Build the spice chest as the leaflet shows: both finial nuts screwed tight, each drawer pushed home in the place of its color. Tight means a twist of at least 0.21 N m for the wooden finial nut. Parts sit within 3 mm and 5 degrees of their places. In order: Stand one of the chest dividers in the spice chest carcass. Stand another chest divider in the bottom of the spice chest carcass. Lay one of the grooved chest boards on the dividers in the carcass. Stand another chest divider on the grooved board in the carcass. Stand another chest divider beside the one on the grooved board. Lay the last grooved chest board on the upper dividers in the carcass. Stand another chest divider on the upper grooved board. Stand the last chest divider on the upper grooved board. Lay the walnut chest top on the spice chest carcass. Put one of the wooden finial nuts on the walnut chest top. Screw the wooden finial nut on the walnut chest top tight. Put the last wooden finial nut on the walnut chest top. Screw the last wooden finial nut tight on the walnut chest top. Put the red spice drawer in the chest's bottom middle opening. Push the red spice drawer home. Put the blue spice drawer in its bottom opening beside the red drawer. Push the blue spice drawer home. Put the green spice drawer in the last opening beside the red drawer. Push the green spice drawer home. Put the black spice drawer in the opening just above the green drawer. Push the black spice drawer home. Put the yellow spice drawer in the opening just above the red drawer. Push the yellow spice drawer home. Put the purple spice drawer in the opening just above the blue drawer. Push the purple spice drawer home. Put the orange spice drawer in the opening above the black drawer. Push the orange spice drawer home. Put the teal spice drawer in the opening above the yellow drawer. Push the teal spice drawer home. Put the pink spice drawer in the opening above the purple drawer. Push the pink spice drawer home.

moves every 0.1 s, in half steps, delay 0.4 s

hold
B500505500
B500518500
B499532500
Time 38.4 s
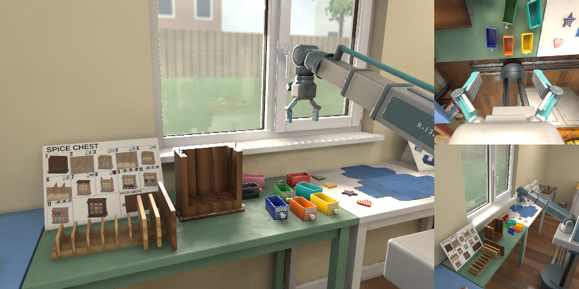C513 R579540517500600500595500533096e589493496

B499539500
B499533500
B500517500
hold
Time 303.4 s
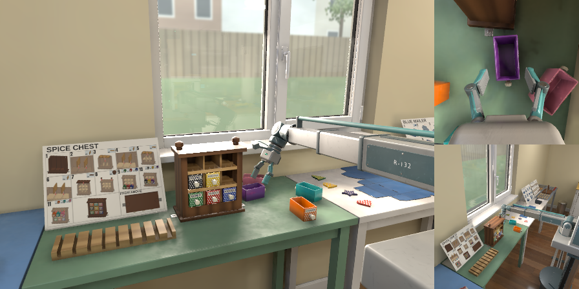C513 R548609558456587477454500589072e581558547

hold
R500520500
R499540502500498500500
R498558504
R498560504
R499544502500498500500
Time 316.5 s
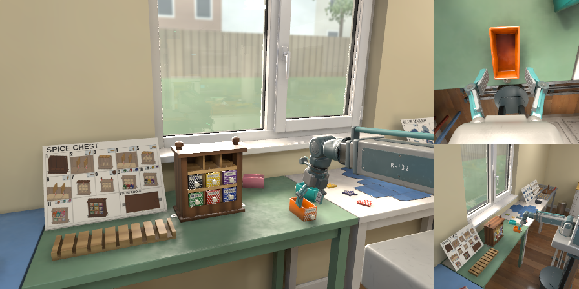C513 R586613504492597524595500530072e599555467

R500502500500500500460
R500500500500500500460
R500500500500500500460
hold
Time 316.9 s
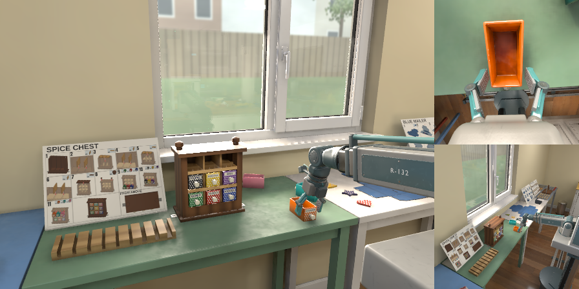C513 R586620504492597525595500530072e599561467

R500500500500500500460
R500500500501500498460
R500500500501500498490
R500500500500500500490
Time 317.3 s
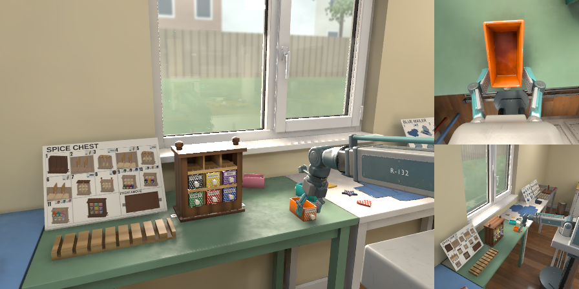C513 R586620504492597525595500530060e599561467

R500500500500500500490
hold
hold
hold
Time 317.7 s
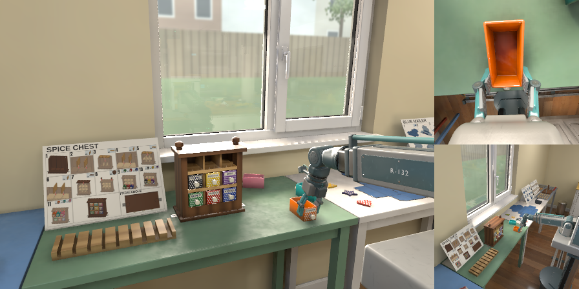C513 R586620504493597525595500530054e599561467

hold
R495476497
R488450493
R461422484
R436410471
R410412461
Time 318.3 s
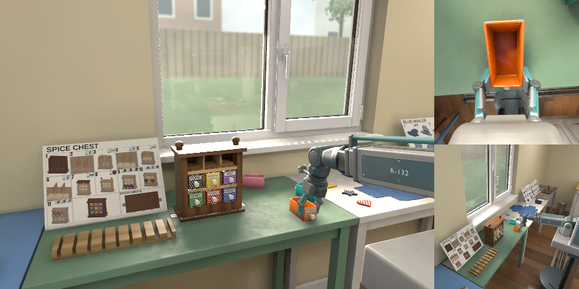C513 R586620504492597525595500530054e599561467

R394418453
R383426447
R378432444499498502500
R374438442499496502500
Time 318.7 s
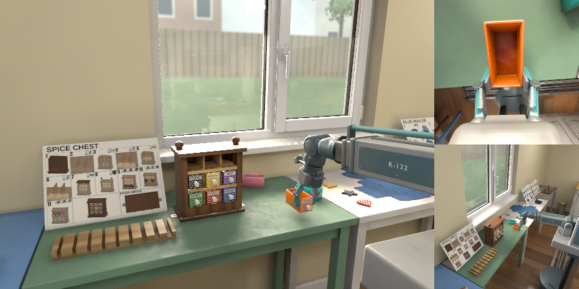C513 R579608501493597525595499530054e595553465

R374442442
R373446441500496500500
R372448443500496500500
R369448444501496503500
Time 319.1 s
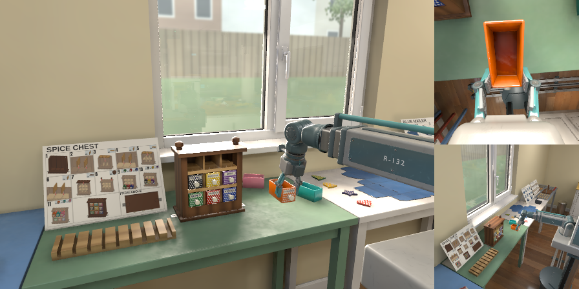C513 R560596492493597525595499530054e580543459

R369450444499496502500
R367450448499496502500
R365452451
R363454464
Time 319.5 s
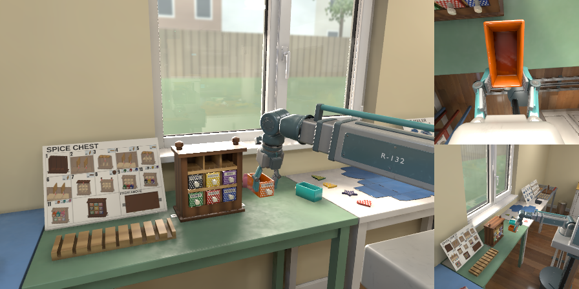C513 R540587483493597524595499532054e563536452

R363456477
R371464500
R386470523
R416482544
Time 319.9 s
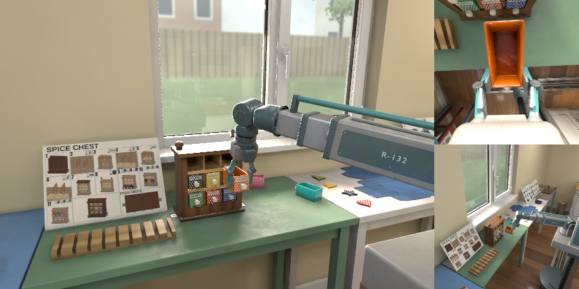C513 R518579475492597524594499534054e545529446

R443490551501498503500
R470498543
R486498527
hold
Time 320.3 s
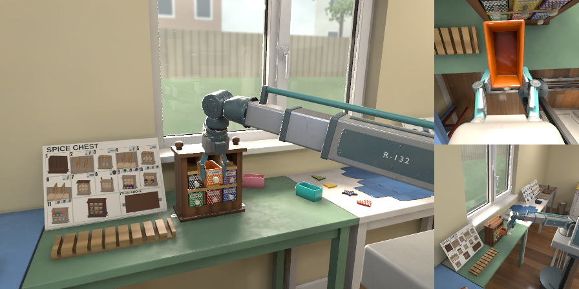C513 R498573475492597524594499534054e525523447

R498498504
hold
hold
hold
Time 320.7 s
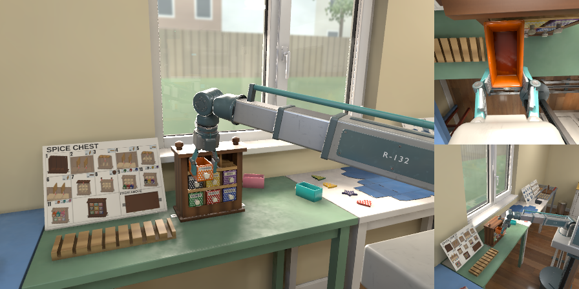C513 R492573481491597524594500535054e518522454

R499500511
R495500522
R490500531
R487498536
R482498547
R478498559
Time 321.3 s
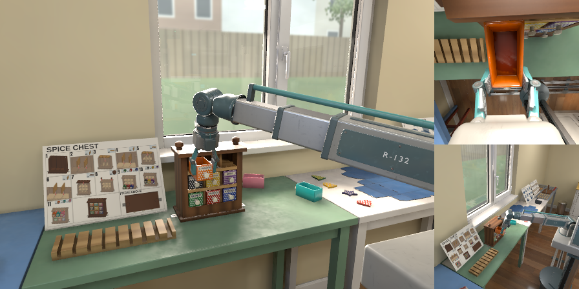C513 R492573482491597524594500535054e518522454

R475500564
R478502563
R486502544
hold
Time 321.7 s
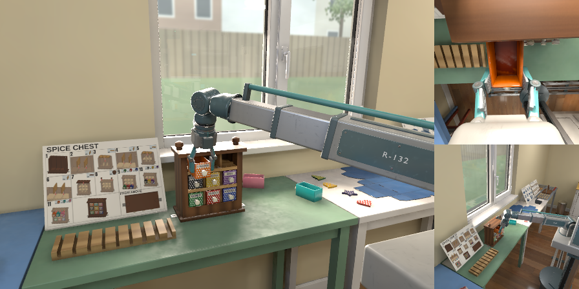C513 R490573489491597524594500535054e515522460

hold
hold
R500498500
hold
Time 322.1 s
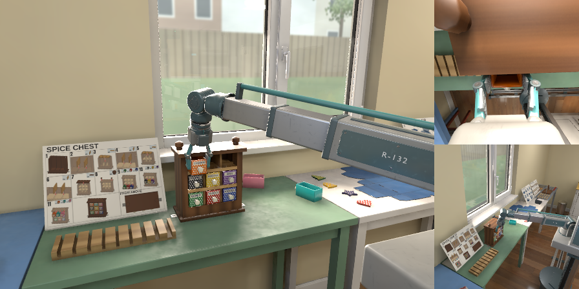C513 R486573498491597524594500535054e511522469

R500500500501500498513
R500500500
hold
hold
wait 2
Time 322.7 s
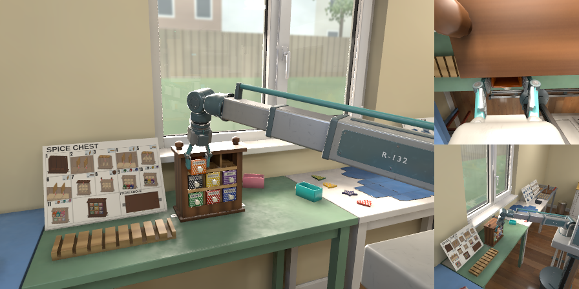C513 R486573498491597524594500535054e511522470

R503500490509500505500
R509500475526500511500
R515500458543500516500
R519500447555500520500
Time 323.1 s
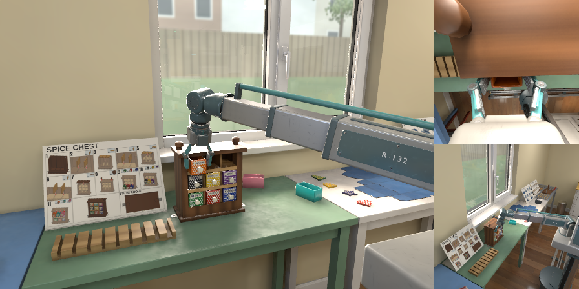C513 R486573498492597524594499535067e511522469

R518500453550500517500
R511504467532500512500
R504506484515500506462
hold
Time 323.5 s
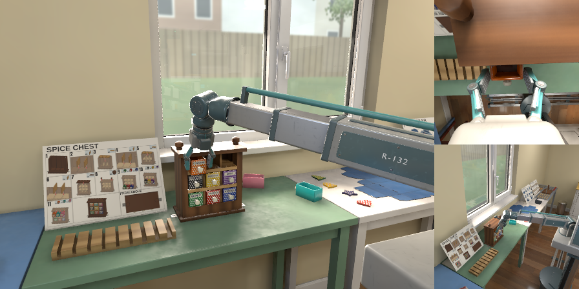C513 R488573494486591538594500534067e514524461

hold
hold
hold
hold
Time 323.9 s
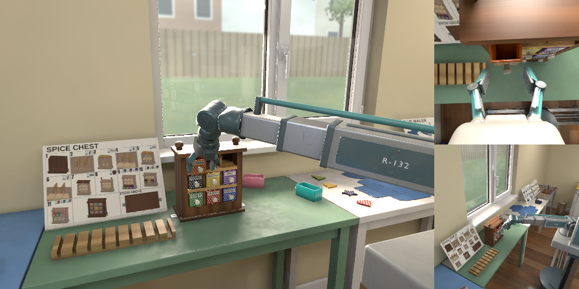C513 R489574489481582554594500534065e522530446

hold
hold
R498500508
R493500521
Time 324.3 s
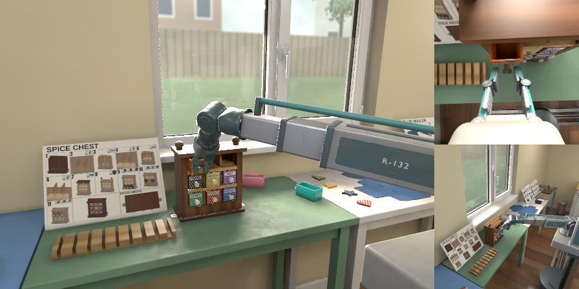C513 R489574489481582554594500534029e522531445

R488500535
R484500543
R482500547
R484500543
R487500538
R489500528
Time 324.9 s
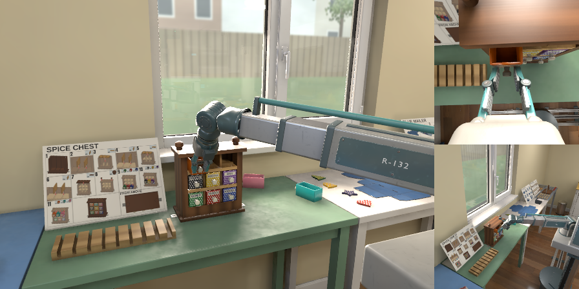C513 R489574491481582554594500534029e521531447

R493500521
hold
hold
R506490485
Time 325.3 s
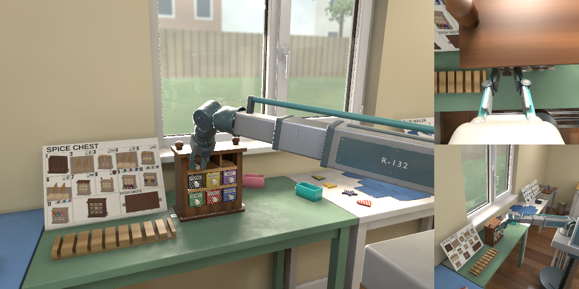C513 R486574499481582554594500534029e518530454

R515482463
R534476445
R552476441500500500500
R579486463496498498500
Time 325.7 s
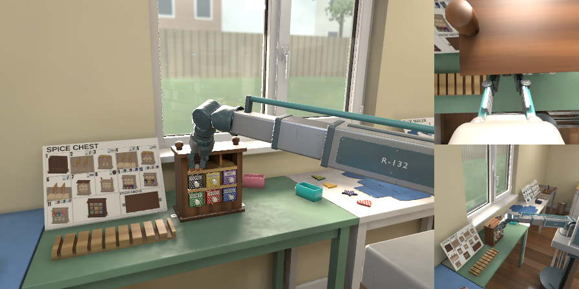C513 R485574500481582554594500534029e517530456

R602498486491498495504
R623510515485496490500
R631518535480496487513
R631524551475494482500
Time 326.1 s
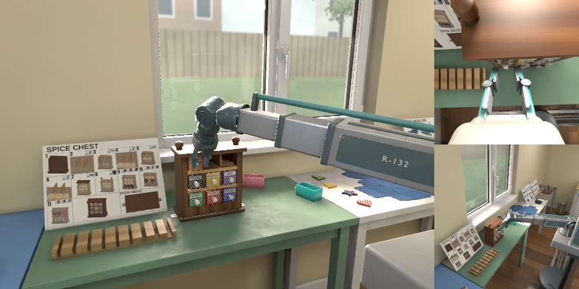C513 R489571494481582554594500534029e521528449

R630528562472494481512
R625528571470492480500
R622530578468492479511
R617530582467492480500
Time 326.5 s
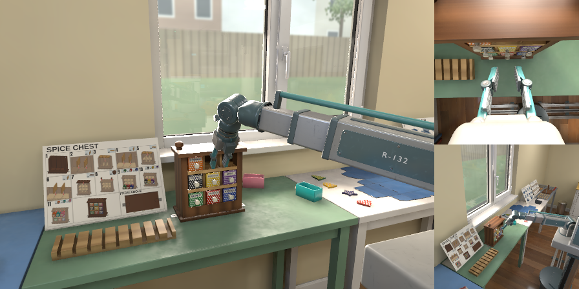C513 R507572494483586548593498536037e537527451

R615532586467492480512
R612532591467492480500
R611532593467492480509
R609532594468492483500
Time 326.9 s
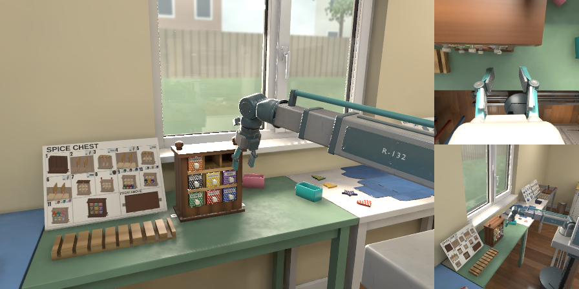C513 R528576505491594533591495541054e550527468

R607534593468492483500
R606536595468492483500
R606538595466492482500
R607540593465492484500
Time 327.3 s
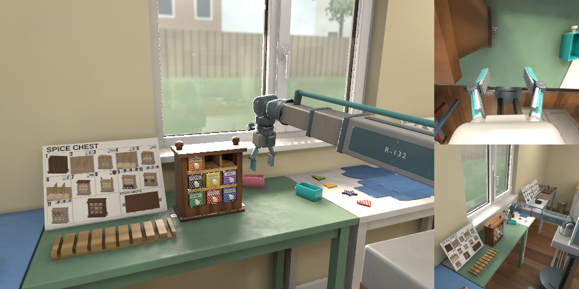C513 R546581519500599515588493546071e560528490

R608544591465492484500
R606546590467492485500
R605552588469492486500
R601560583474494489500
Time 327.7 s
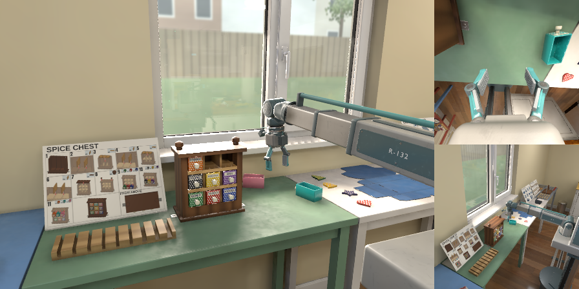C513 R564587534509600497585494552072e569533514

R594568575480496491500
R574570557487496495500
R552566539493498496500
R529548522
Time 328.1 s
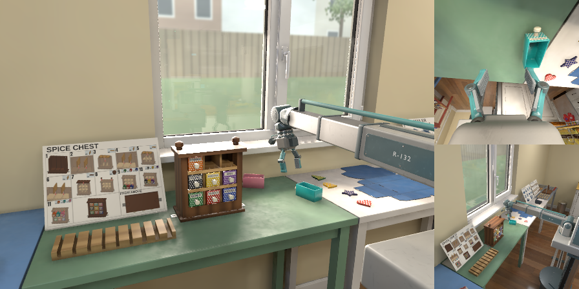C513 R581595549517596479583498556072e579541538

R515530510
R506514506
hold
hold
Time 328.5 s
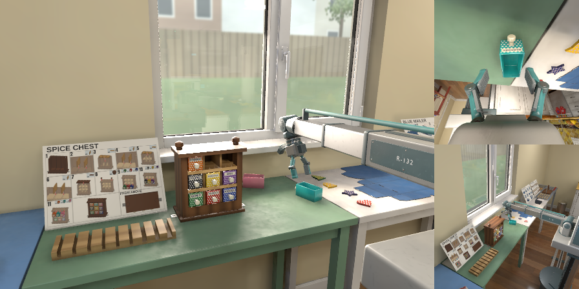C513 R594606560521593470581501558072e588552553

hold
hold
R498520499
R498540499
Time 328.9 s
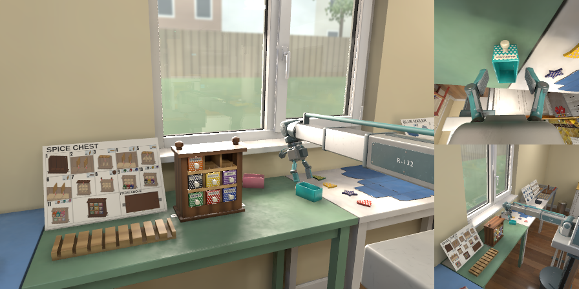C513 R596609561522593470581500558072e590555554

R498558499
R500560500
R500544500
hold
hold
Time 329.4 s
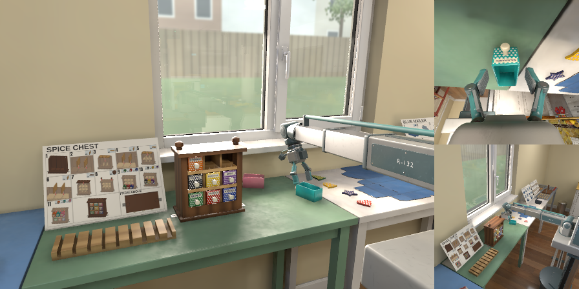C513 R596613561522593470581500558072e590557554

R500502500500500500460
R500500500500500500460
R500500500500500500460
hold
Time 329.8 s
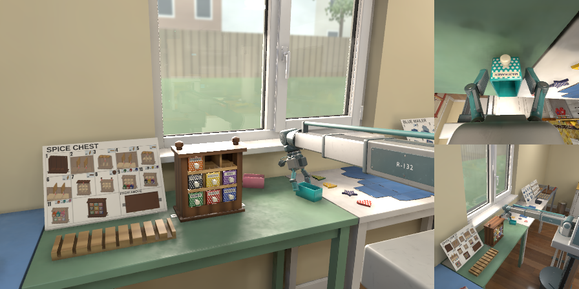C513 R596620561522593470581500558072e590564554

R500500500500500500460
R500500500500500500460
R500500500500500500490
R500500500500500500490
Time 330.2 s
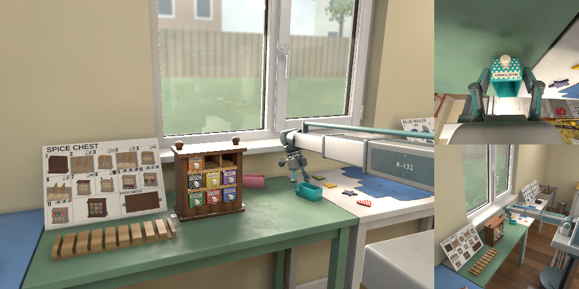C513 R596620561522593470581500558058e590565554

R500500500500500500490
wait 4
R496474498500498500500
R491448491500494500500
R477420472500484500500
R459410449498468499500
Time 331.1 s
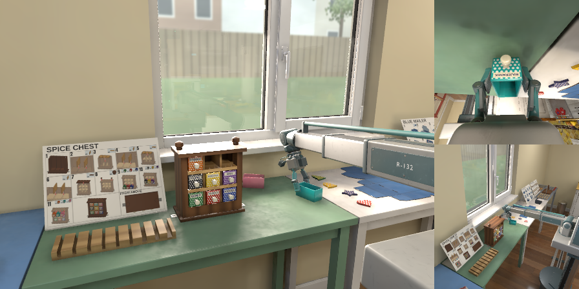C513 R596620561522593470581500558054e590565554

R443412429498446499500
R431420416498426499500
R427430407500414500500
R427438403500408500500
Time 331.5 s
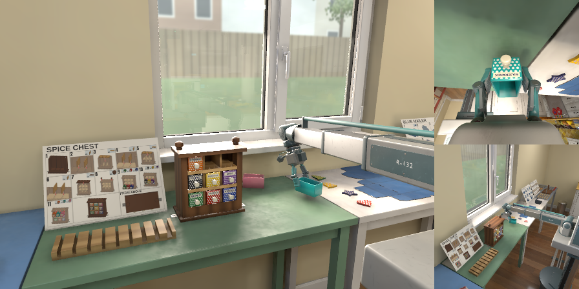C513 R594612559523593471578500562054e588559552

R425446402500404500500
R425450399498404499500
R425454399498404499500
R423458398498404499500
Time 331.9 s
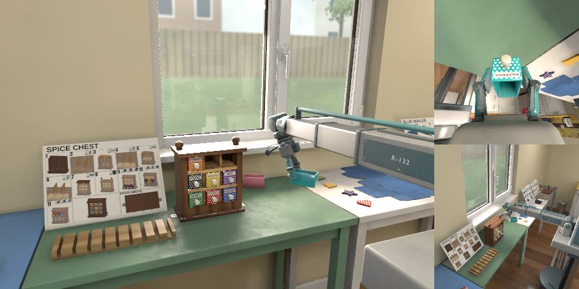C513 R583599545533593482548500588054e575547535

R423462398500404500500
R421462397500402500500
R419464396500402500500
R417466397500402500500
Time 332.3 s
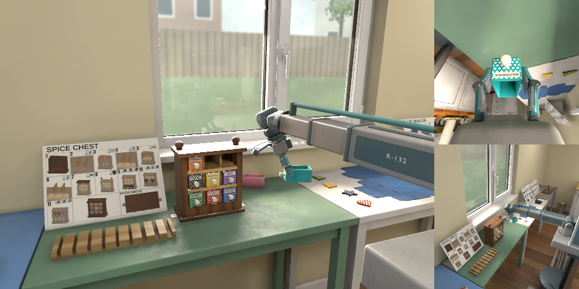C513 R571591529538593502495500600054e563540509

R416468399500404500500
R414470398500404500500
R410472400500404500500
R407472403500404500500
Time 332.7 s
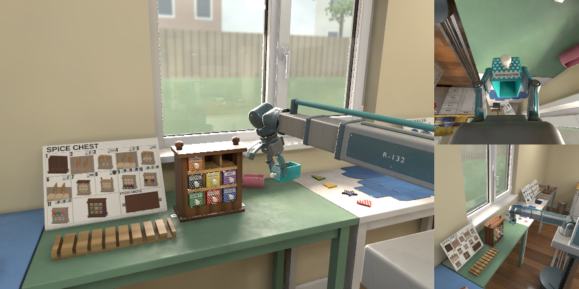C513 R558585512531593521443500582054e556535483

R401474409500404500500
R395472417500404500500
R384472429499410502500
R377472446499418502500
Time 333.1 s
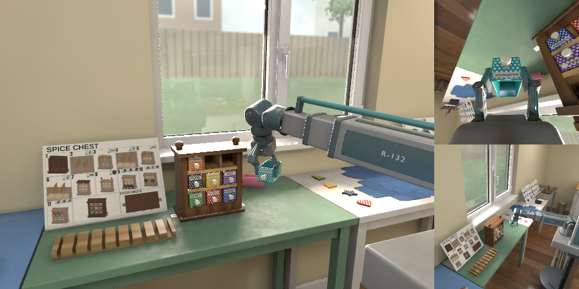C513 R544580496516593535409500541054e552531461

R382476476499438502500
R396480504500458500500
R422488531500478500500
R446494546
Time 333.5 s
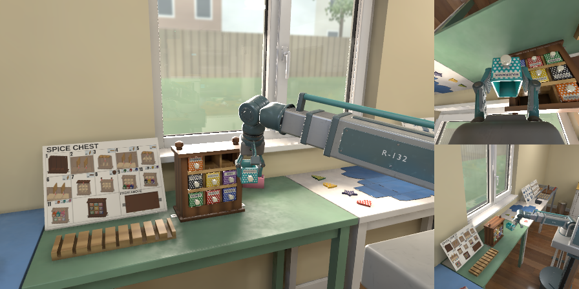C513 R526576483496593538401500489054e549528446

R470498540
R486498527
R495498513
hold
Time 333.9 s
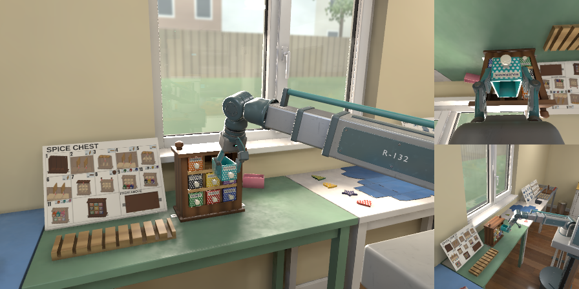C513 R510573483488593535406500466054e538525447

hold
hold
hold
R497500510
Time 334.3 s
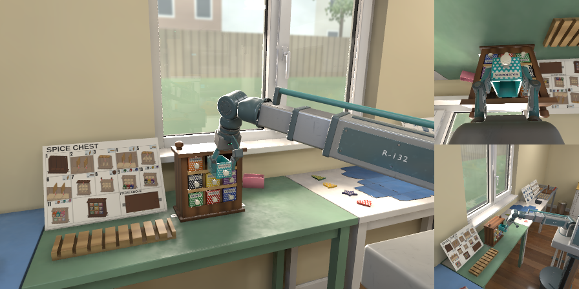C513 R508573487487593535406500466054e534524452

R491500520
R489500530
R485498537
R483498550
R477498560
R476502567
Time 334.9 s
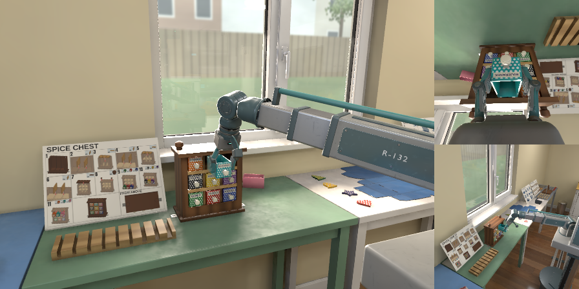C513 R507573489487593535406500466054e534524453

R477502565
R485502546
hold
hold
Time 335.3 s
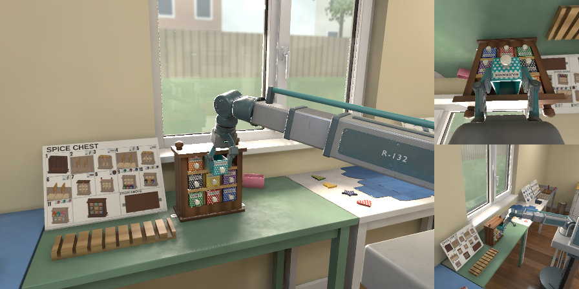C513 R504573496487593535406500466054e531524460

hold
hold
R500500500500498500513
hold
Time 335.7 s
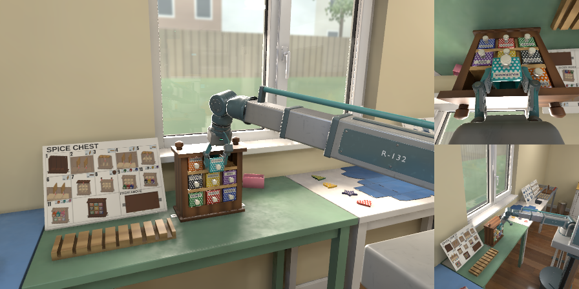C513 R501573505487593535406500466054e527524468

hold
hold
hold
hold
R501500494507502504500
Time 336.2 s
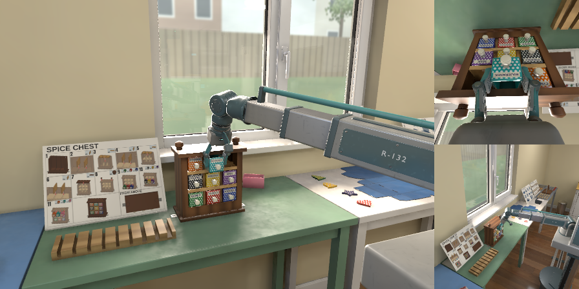C513 R501573505487593535406500465054e527524468

R506502485519502508500
R510504473535500514500
R513504462551500518500
R515504458557500521500
